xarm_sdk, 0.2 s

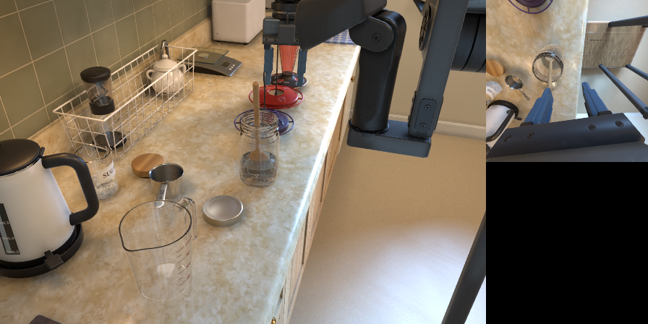R 611 -105 269, -2 16 -99, -98 -19 -1, 56. Camera 419 725 621, 27 -79 -55, -95 -32 -1
arm.set_servo_cartesian([611.0, -104.6, 268.6, -179.6, 9.5, -79.3])
arm.set_gripper_position(511)

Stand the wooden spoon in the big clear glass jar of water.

arm.set_servo_cartesian([597.8, -105.8, 281.7, -179.8, 9.6, -79.3])
arm.set_gripper_position(527)
